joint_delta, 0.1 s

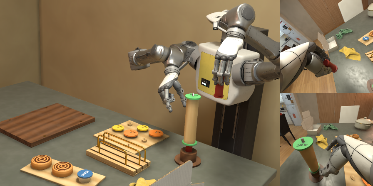R joints 90 16 -51 75 -121 68 -98, 629 264 220, -7 59 -80, 100 9 -1, 51, tips 11 5 134, 16 96 136, 7 47 78, -11 44 69. L joints 99 79 -61 81 77 -95 46, 675 507 411, 0 0 -100, -90 -43 0, 21, tips 15 -31 134, 26 -69 136, 7 -69 135, -11 -63 132. Torso joints 518. Base. Camera 1722 1374 822, -59 -73 -34, -79 61 5

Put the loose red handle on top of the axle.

R408512499548463409532499t500500500i500500500m500500501r500499501 L500510503575509486564485t501491498i499507498m500504498r500500500 T499 B500500500
